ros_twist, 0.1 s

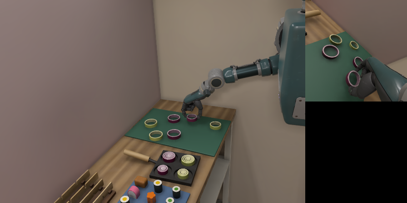R 436 -414 51, 2 -1 -100, 100 1 2, 31, tips 15 14 124, 15 78 125, 7 43 73, -10 41 65, -22 39 59. Base. Camera 149 622 660, 38 -82 -43, -92 -38 -9

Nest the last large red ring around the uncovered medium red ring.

twist: {linear: {x: 0.007, y: 0.157, z: 0.072}, angular: {x: 0.00, y: 0.00, z: 0.00}}
gripper: {position: 0.029}
thumb: {thumb_x: 0.000, thumb_y: 0.000, thumb_z: 0.000}
index: {index_x: 0.000, index_y: 0.000, index_z: 0.000}
middle: {middle_x: 0.000, middle_y: 0.000, middle_z: 0.000}
ring: {ring_x: 0.000, ring_y: 0.000, ring_z: 0.000}
little: {little_x: 0.000, little_y: 0.000, little_z: 0.000}
cmd_vel: {linear: {x: 0.000, y: 0.000}, angular: {z: 0.00}}
